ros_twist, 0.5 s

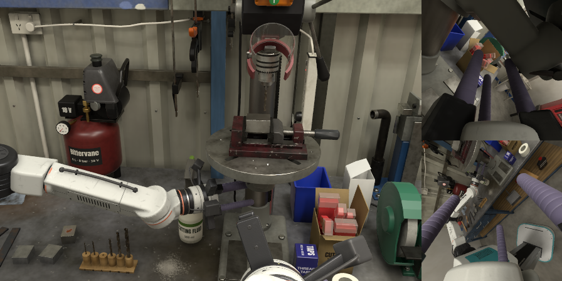R 429 -197 1402, 61 60 -53, 64 -76 -13, 116. L 798 204 1172, 94 -33 -2, -16 -50 85, 48. Camera 124 -455 1776, 58 69 -44, 77 -64 0

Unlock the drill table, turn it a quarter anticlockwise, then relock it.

right_twist: {linear: {x: -0.003, y: 0.001, z: 0.001}, angular: {x: 0.00, y: 0.00, z: 0.00}}
right_gripper: {position: 0.116}
left_twist: {linear: {x: -0.038, y: -0.035, z: -0.017}, angular: {x: 0.00, y: 0.00, z: 0.00}}
left_gripper: {position: 0.051}
